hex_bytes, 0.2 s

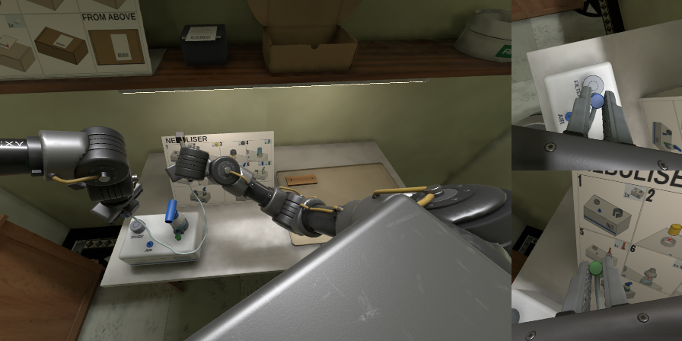R -247 517 443, -43 71 55, 79 1 62, 15. L -382 519 280, -40 90 16, 37 0 93, 15. Base. Head -31 50. Camera 751, 0 77 64, 100 0 0

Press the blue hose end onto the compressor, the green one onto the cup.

800800800800800800EC47F680D800800800800EC3800800800800800
